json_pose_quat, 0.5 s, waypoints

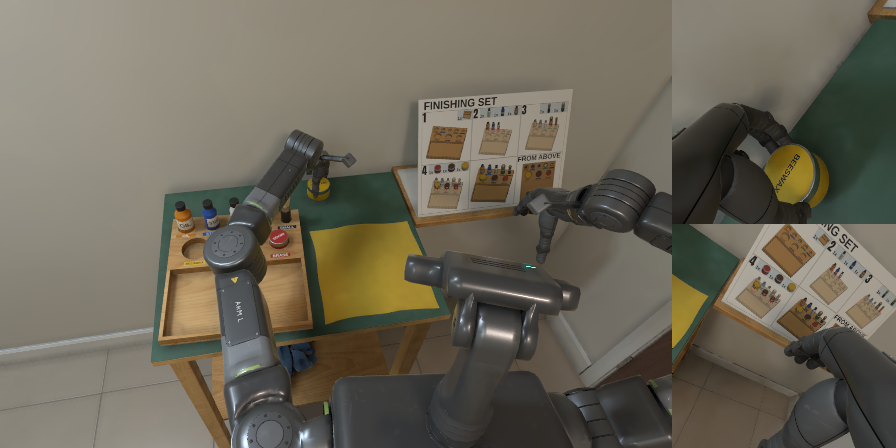R 423 -257 223, 0 0 -100, 100 0 0, 96, tips 15 -12 123, 21 106 124, 4 106 125, -13 107 122, -28 104 102. L 757 138 38, -1 0 -100, -97 24 1, 54, tips 15 -11 125, 24 -80 126, 7 -80 125, -10 -40 61, -21 -40 55. Base. Camera -89 177 842, 66 -7 -75, -6 -100 5
{"right": {"position": [0.423, -0.257, 0.223], "rotation": [0.002, -0.707, -0.707, 0.000], "gripper": 0.096, "thumb": [0.015, -0.012, 0.123], "index": [0.021, 0.106, 0.124], "middle": [0.004, 0.106, 0.125], "ring": [-0.013, 0.107, 0.122], "little": [-0.028, 0.104, 0.102]}, "left": {"position": [0.757, 0.138, 0.038], "rotation": [0.003, 0.616, -0.788, -0.002], "gripper": 0.054, "thumb": [0.015, -0.011, 0.125], "index": [0.024, -0.080, 0.126], "middle": [0.007, -0.080, 0.125], "ring": [-0.010, -0.040, 0.061], "little": [-0.021, -0.040, 0.055]}, "base": [0.000, 0.000, 0.000]}

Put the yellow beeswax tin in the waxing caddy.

{"right": {"rotation": [0.001, -0.707, -0.707, 0.000]}, "left": {"position": [0.757, 0.138, 0.095], "rotation": [0.000, 0.615, -0.788, 0.003], "gripper": 0.039, "thumb": [0.016, -0.032, 0.122], "index": [0.023, -0.069, 0.124], "middle": [0.006, -0.069, 0.123], "ring": [-0.010, -0.041, 0.058], "little": [-0.021, -0.040, 0.053]}, "base": [0.000, 0.000, 0.001]}
